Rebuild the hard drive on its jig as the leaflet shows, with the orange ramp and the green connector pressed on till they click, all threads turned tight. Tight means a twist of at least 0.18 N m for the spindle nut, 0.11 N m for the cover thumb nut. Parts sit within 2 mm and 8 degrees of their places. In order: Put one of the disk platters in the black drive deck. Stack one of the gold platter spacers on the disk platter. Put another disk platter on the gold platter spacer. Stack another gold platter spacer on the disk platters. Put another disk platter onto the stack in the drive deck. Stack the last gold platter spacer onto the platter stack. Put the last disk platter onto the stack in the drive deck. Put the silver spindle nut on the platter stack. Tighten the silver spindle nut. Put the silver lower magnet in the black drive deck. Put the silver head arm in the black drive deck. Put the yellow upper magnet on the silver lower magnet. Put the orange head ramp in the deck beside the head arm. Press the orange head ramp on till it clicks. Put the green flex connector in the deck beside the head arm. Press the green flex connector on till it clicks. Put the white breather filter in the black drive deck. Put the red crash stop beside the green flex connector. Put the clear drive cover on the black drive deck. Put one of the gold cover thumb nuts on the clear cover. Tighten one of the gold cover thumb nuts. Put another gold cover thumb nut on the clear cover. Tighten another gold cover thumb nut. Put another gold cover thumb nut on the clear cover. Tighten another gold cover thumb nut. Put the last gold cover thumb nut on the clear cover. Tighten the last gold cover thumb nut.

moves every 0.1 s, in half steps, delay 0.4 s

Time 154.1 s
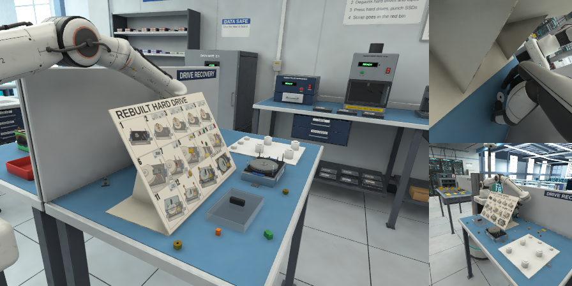C518 R446597456475597500487497401022t524536654i524597656m509562605r486558593l470557583e420498402

R496504500t500504499i501496499m500500498r500500498l501500498
R496504500t500502500i500498500m500499500r500500499l501500500
R498500499501500498500t500500501i500500501m500500501r500500501l500500501
R498498499t500499501i500501501r500500501
Ri500501500
hold
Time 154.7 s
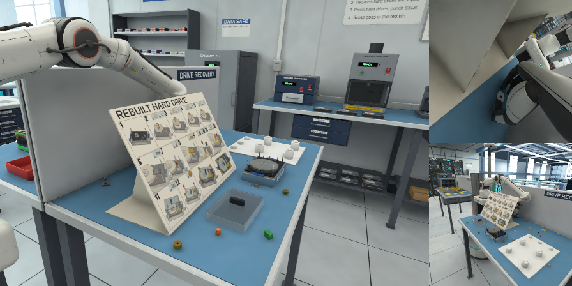C518 R446598457475597500487497401019t524538654i524595656m509562604r486557593l470556583e420498402

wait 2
Rt500503500i500498500
Rt500505500i500495500
hold
Ri500495500
Rt500501500i500495500
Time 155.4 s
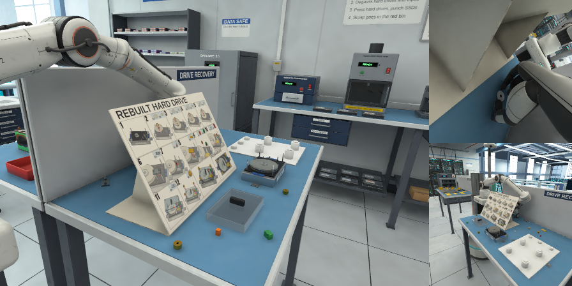C518 R446598457476597501487498401020t524538655i524596656m509562605r486557594l470556585e419498402

Rt500501500
Rt500502500i500495500
Rt500499500i500499500
Rt501502498i501497498m500500498r500500498l501500498
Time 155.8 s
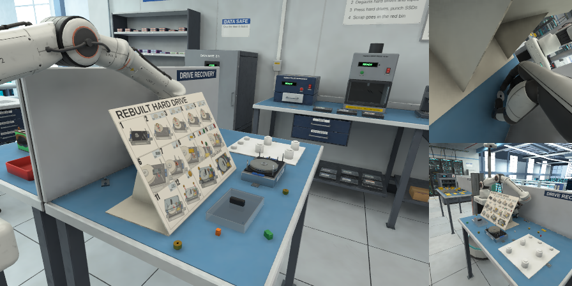C518 R445598457476597501487498401012t524543655i525591656m509562605r486557594l470556585e419498402

Rm500500496r500500496l501500497
Rt501505499i501496499m500500496l501500496
R499490497t500505499i500495499m500500496r500501496l500501497
R499480497t500506499m500500496r500501496l500501497
R499470497501498503500t500506498i501494498m500500496r500500496l500501497
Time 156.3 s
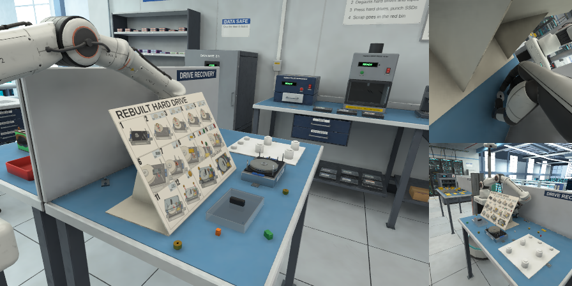C518 R446598457476597501487498401011t524542654i525588656m509562604r486557593l470556584e419498402

R498462499500494507500m500500496r500501496l501501497
R496454500498490511500m500500496r500501496l501501497
R492442497498486515500t501508497i501492497m500500496r499501496l500501497
R489426495498484515500t501509496i501491496m500500496r499501496l500501497
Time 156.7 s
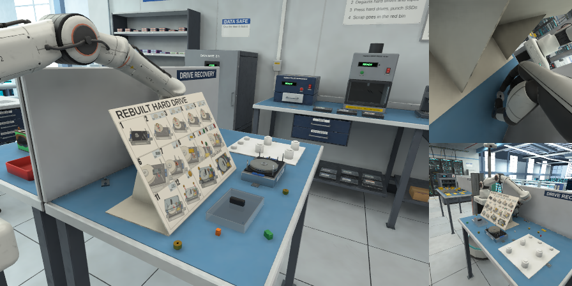C518 R445595457476597501487498401011t524543655i525588657m509562599r486558588l470557579e419496402

R487412494497484512500t501510496m500501496l500501497
R487406490501490506500t501511496i502490495r500502498l500501498
R492410483506500499500i502489495m500501498
R503400469507510493500t501512495
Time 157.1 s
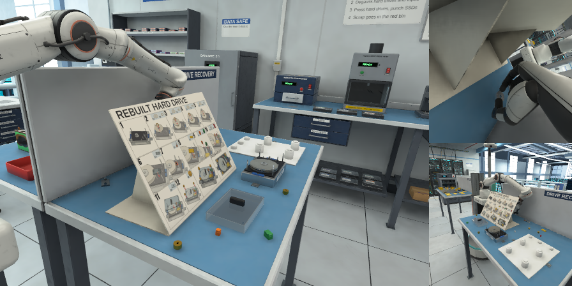C518 R444584457467594498496496400011t524543655i525588657m509562594r486558583l469558575e419495401

R514388459508522491500t501513495i502488494
R524388449507534488500r499501499
R535388444506546487500
R544392440503556488500
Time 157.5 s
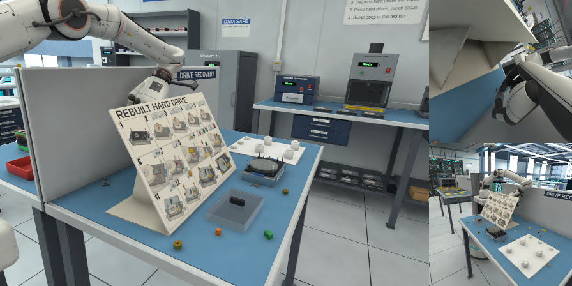C518 R442564455466594499500499400011t525543655i525587657m509563590r486560580l469559573e417484398

R552400438497566489500
R564426439492570490500
R574452438489572491500
R584490437487570494500
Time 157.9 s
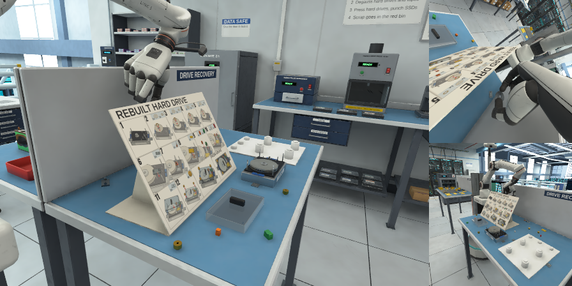C518 R451537445479597515467508406011t525543655i525587657m509563590r485561580l469559573e416461380

R591522437486568496500
R595552439487562499500
R592564442488556500500
R589574444488550500500
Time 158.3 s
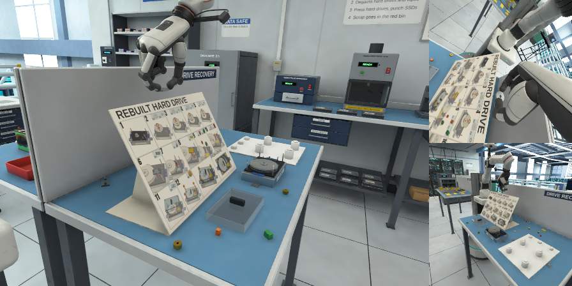C518 R465526434493598517429507430011t525543655i525587657m509563590r485561580l469559573e421458372

R584576448491546499500
R577578451494540499500
R566572458496534500500
R551560468497526498500
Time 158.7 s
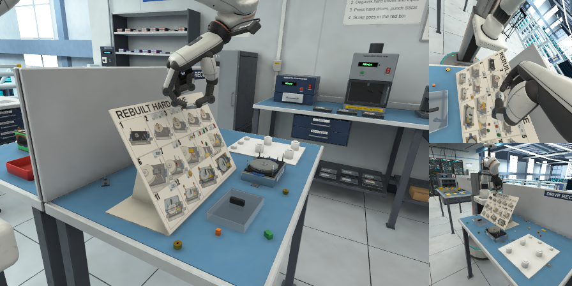C518 R487539420499600506404501472011t525543655i525587657m509563590r485561580l469559573e437466367

R538550477498518499500
R527538484499512497500
R519528488499510497500
R509514494
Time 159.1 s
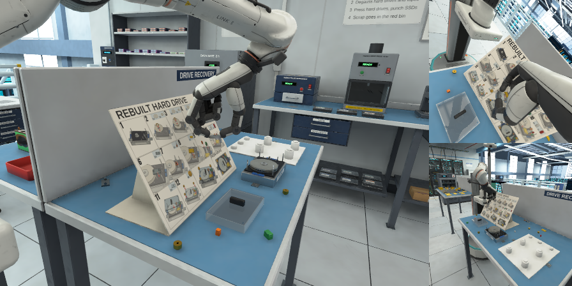C518 R501554411499600501400499497011t525543655i525587657m509563590r485561580l469559573e446474364

hold
R498498499t501511495i502489495m500501499r500501499l500500499
Rt500508497i501492497
Rt500506497i501494497
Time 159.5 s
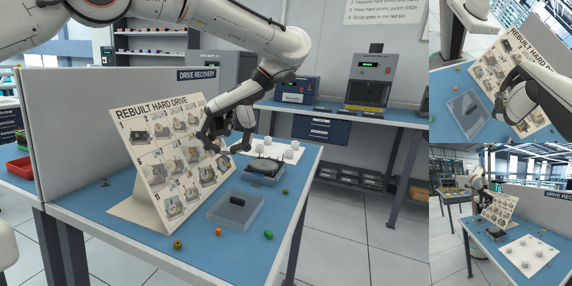C518 R507562408499600500400499506011t525543655i525587657m509563590r485561580l469559573e451480362

hold
Rl501500500
hold
hold
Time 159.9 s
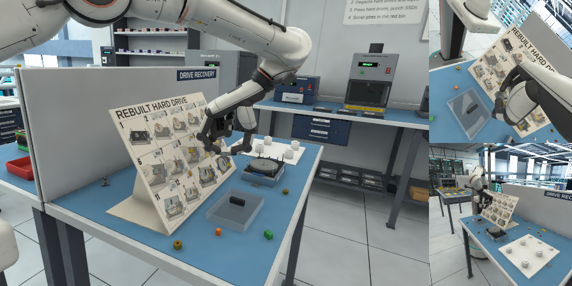C518 R507562408500600500400500506012t524543655i525587657m509564589r485561579l468559572e451480362

hold
R496498500
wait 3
B500499501
B499495503
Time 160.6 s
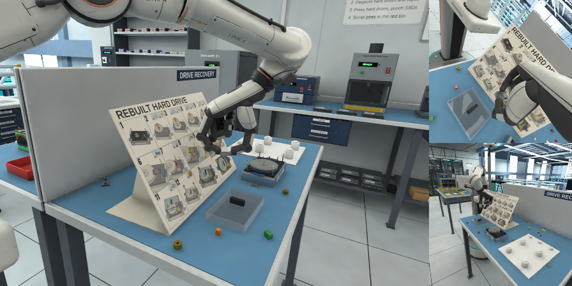C518 R507562408500600500400500506012t524542655i525587657m509564589r485561579l468559572e451480362

B497489507
B495482510
B493476514
R499498497 B492471517
B491466521
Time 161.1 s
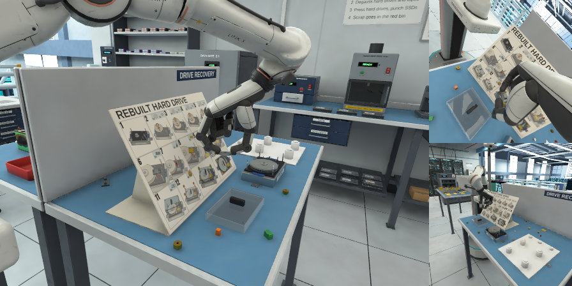C518 R507562409500600500400500506012t524542655i525587657m509564589r485561579l468559572e451480362

R498498499 B490461524
B489456527
B488452530
B487447532
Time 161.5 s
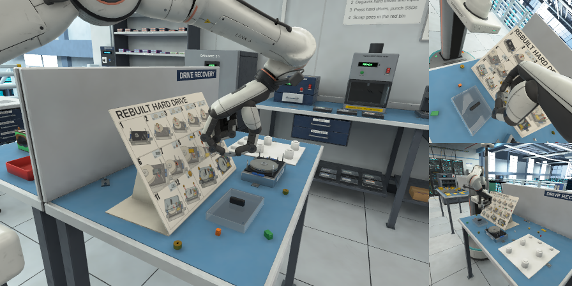C518 R510562407500600500400500502012t524542655i525587657m509564589r485561579l468559572e456480358

B486443534
B485440536
B485438538
B484435540
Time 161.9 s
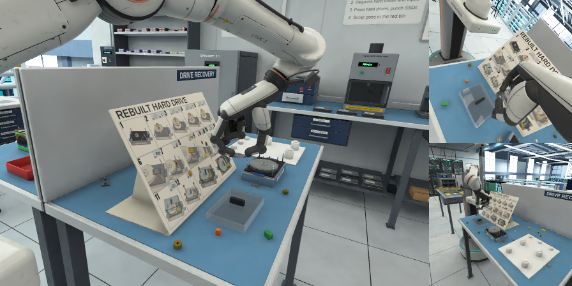C518 R516562404500600500400500493012t524542655i525587657m509564589r485561579l468559572e467479352

B484432542
B484432542
B483429543
B482428544
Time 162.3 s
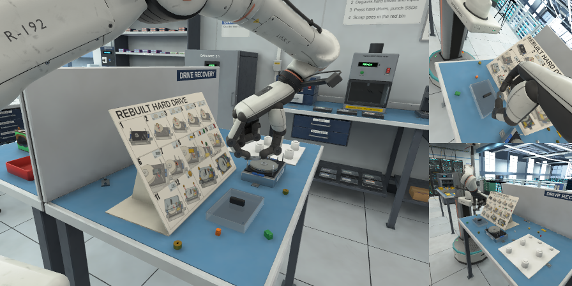C518 R527562401500600500402500481012t524542655i525587657m509564589r485561579l468559572e487480342

B483429543
Rt500507498i501493497 B483429543
Ri501494497 B484429543
B484431542
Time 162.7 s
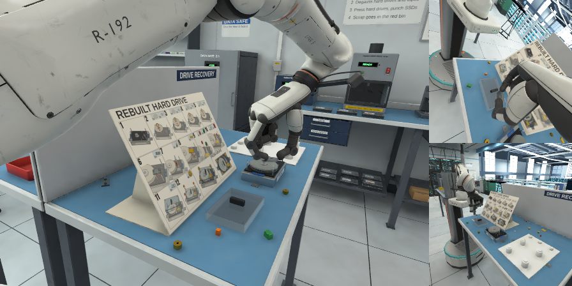C518 R536562400500600500405500470012t524542655i525587657m509564589r485561579l468559572e501479337

B484433541
B484436540
Ri501493497 B485438538
Rt501509497i501492497 B485442535
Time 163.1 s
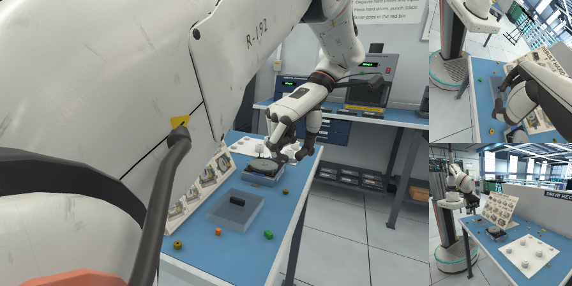C518 R548562400500600500409500458012t524542655i525587657m509564589r485561579l468559572e521480333

Rt501507497i501494497 B486445534
B488449532
B489454528
B489458526
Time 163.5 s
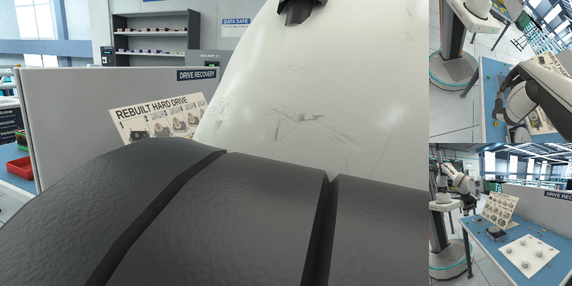C518 R558562401500600500415500447012t524542656i525587657m509564589r485561579l468559572e539479331

B490464522
B491468520
B493473516
Ri501493497 B494479512
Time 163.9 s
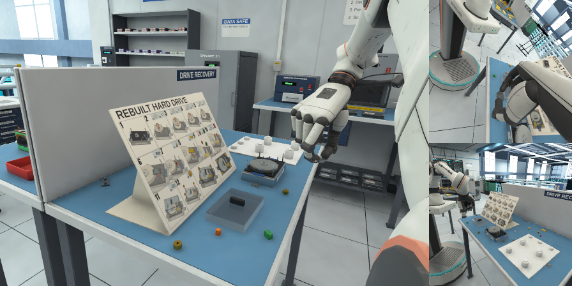C518 R567562403500600500421500438012t524542656i525587657m509564589r485561579l468559572e557480332

Ri501494497 B496485509
B498492506
B500496503
B502493506
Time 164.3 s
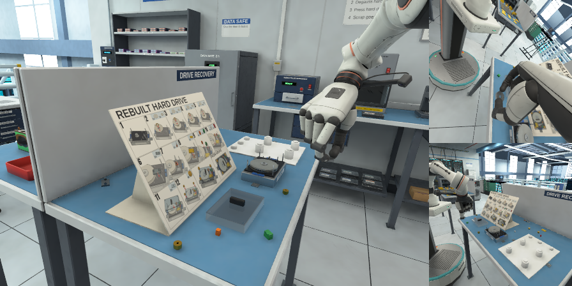C518 R572562404500600500425500434012t524542656i525587657m509564589r485561579l468559572e565479333

B504484515
B507472525
B509462534
B512452543
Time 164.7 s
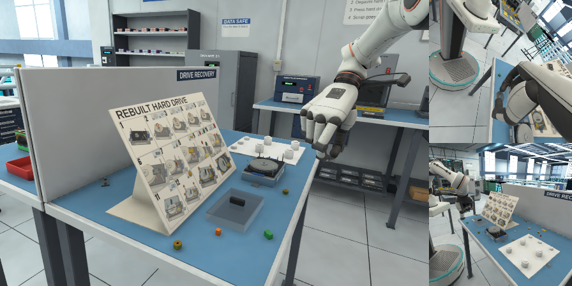C518 R573562405500600500426500433012t524542656i525587657m509564589r485561579l468559572e566480333

B514446549
B516441554
B518438558
B518436559
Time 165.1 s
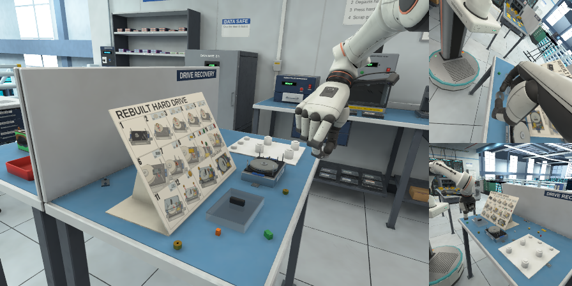C518 R571562412500600500431500428012t524542656i525587657m509564589r485561579l468559572e570480340

B517437558
B516441554
B515446550
B513452545
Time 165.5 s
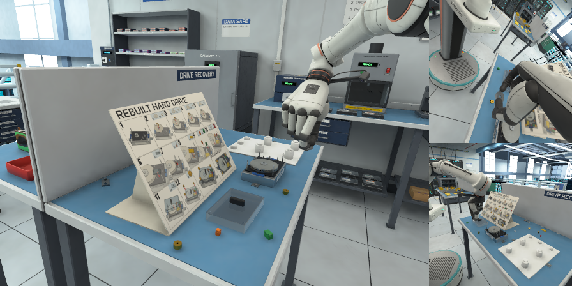C518 R565562428500600500443500418012t524542656i525587657m509564589r485561579l468559572e576480357

B511460538
B508469529
B505479519
B502491508
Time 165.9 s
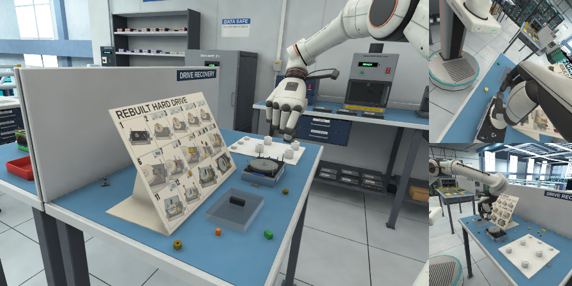C518 R557562443500600500458500409012t524542656i525587657m509564589r485561579l468559572e579480375

hold
hold
hold
hold
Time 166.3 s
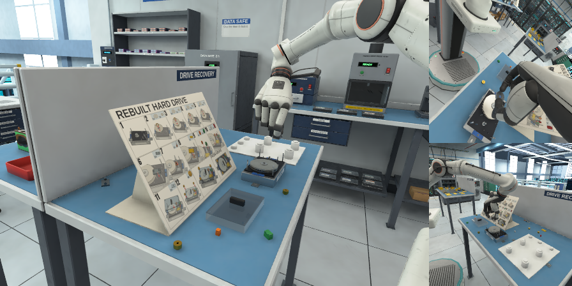C518 R551562451500600499466500406012t524542656i525587657m509564589r485561579l468559572e579479385

hold
hold
R491518499501498506500
R483540501503494514500
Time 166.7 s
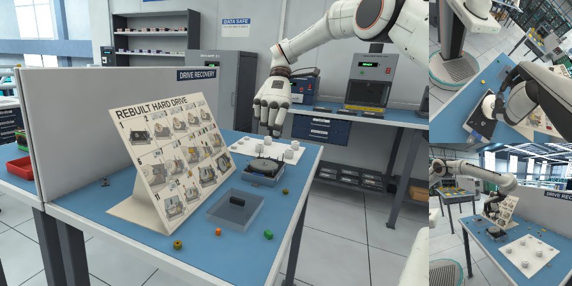C518 R551562451500600500466500406012t524542656i525587657m509564589r485561579l468559572e579479385

R478558501504492517500t500508497
R477560502505492519500t501509496i502492497
R480554502504492517500t501510496
R485548502503494514500t501511495i502490496
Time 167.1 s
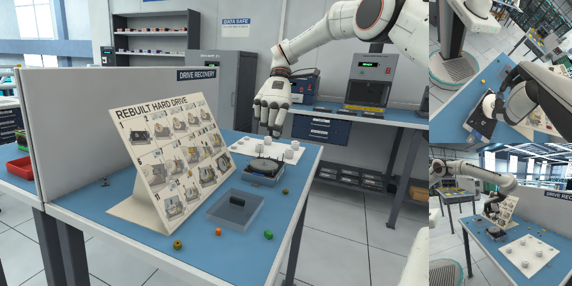C518 R550563451498600500467499406012t524542656i525587657m509564589r485561579l468559572e579480385

R490538501t501512495i501489495
R498530499t501513494i501488494
R501516498
R502504497502500501500t501511495i502489495
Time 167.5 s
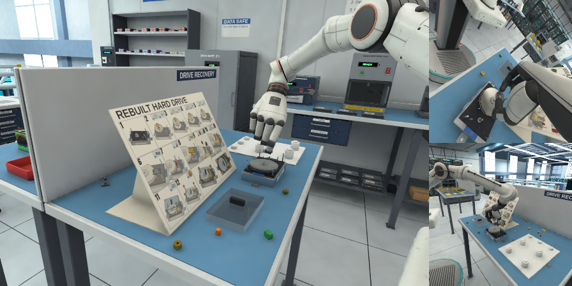C518 R544578452485599501473497404012t524543655i526587657m509564589r485561579l468559572e579486388

Rt501508497i502493497
Rt500507497i501494497
hold
Rt501507497
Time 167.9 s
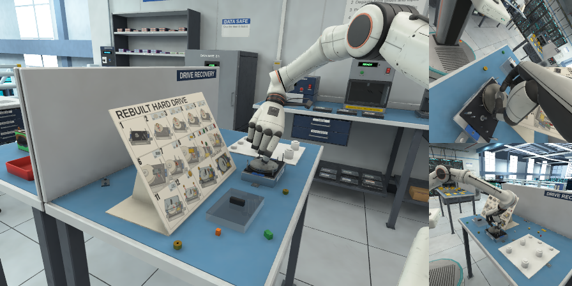C518 R543583452483599501474497404012t524543655i525588657m509564589r485561579l468559572e579488389

hold
hold
R499500497
R499502497
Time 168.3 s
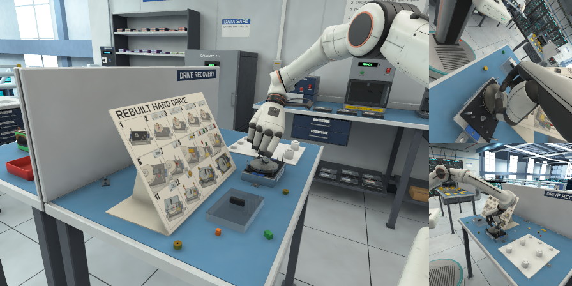C518 R543583452483598502474497404012t524543655i525588657m509564589r485561579l468559572e579487388

R499504497
R501504498
R501506498
R499506497
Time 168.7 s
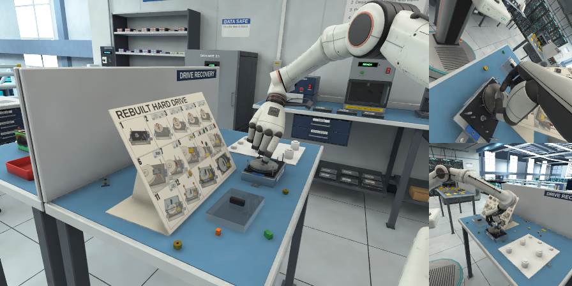C518 R543583452483598502474497403012t525543655i525588657m509564589r485561579l468559572e579487389

hold
Ri501492497
Rt500509497i501491496
Rt500510496i502490495
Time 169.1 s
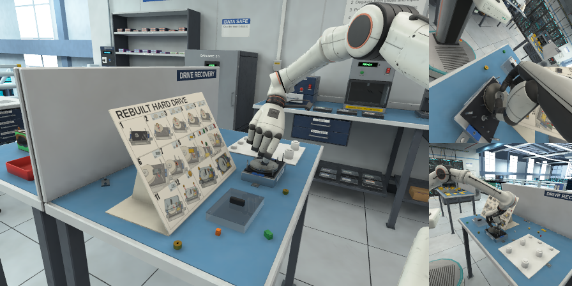C518 R543585452483598502474497403012t525543655i525588657m509564589r485561579l468559572e579488389

Rt500511496i502489495
Rt500512495i502488494
Ri502487494
Rt501513495
Rt501510497i502490496
Rt500503499i501497499
R501498498t500499500i500501500
R501496498t500498500
R501490498t500497500i500503500
R499472497t499496500i499505500m500499503r500499502l500499502
R499458497500496500500t499492500i499510499m500499508
R501468498499470497500t497488506i497513504m500499508r500497508l501497507
R500486500500442496500t495486515i497516515m500500509r500498505l501499504
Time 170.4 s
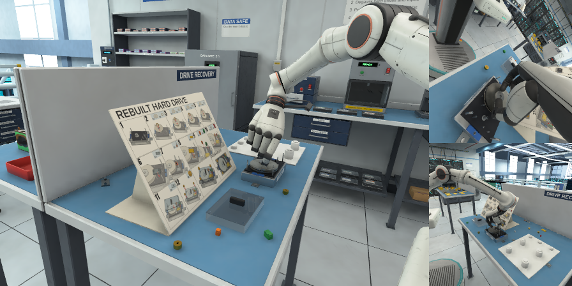C518 R543585452483598502474497403013t525542655i525589657m509564589r485561579l468559572e579488389

R497498501499430494500t498488517i498509515m500499508r500498509l502498508
R498498499499430494500t498495511i500504510m500499507r500499507l501499506
R497498498500426493500t500496504i500502504r500499506
R495498497503420492500t498499501l500500502
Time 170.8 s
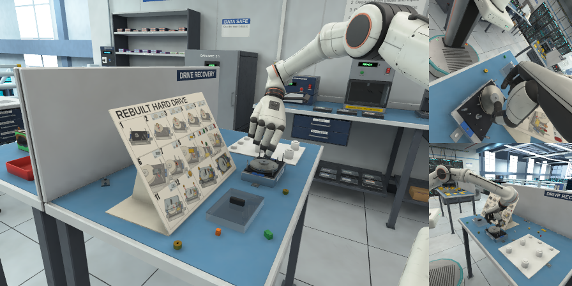C518 R543578453483599499496498400034t522529662i522605664m509563598r486558586l469557578e575491389

R496498495503416492500t501499500m500500501r500500501l501500501
R499496494503414492500t501502499r500500501
R499494497504414493500
R498494496506414494500
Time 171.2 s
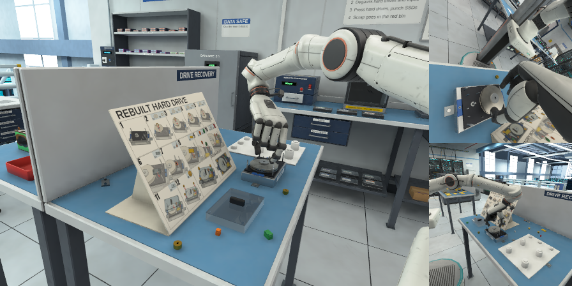C518 R543578453488599492543498410043t520522673i521610674m509562605r486557593l469556583e568498390

R498494496507414497500
R499494494507412497500
R500494496507412497500
R499494494507414500500t498500500
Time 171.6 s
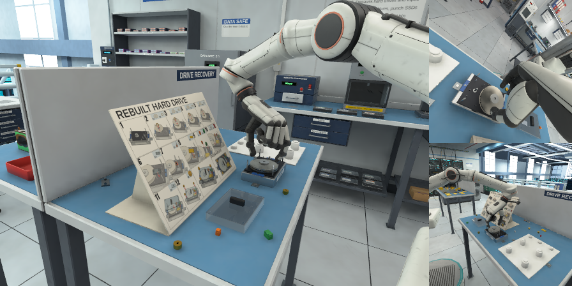C518 R543577453497599489588498453042t521523673i521611674m509562605r486557594l470556584e560489383

R499492494507414500500t499500500
R500492496506412501500
R500494496507412504500
R502496497507416504500
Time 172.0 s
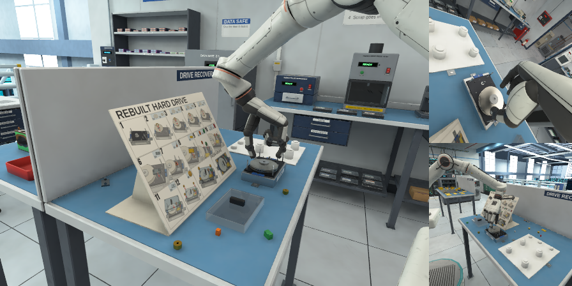C518 R544577453504600494597498524042t521524673i521611674m509562605r486557594l470556584e560465366

R503494495506414506500
R501494494504414505500
R501494494503424507500
R501498494501456506500
